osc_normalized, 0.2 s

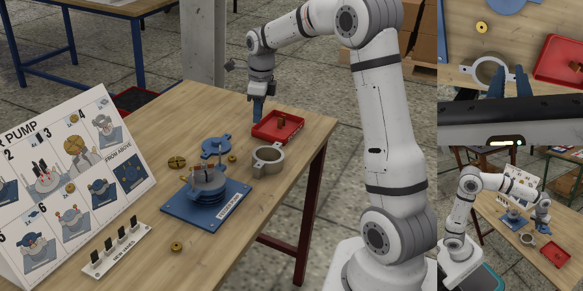R 475 -319 128, 0 0 -100, 20 -98 0, 16. Camera 113 694 725, 36 -76 -55, -90 -43 0

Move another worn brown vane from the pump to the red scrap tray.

[0.037, 0.314, 0.077, -0.006, 0.001, 0.141, 0.71]
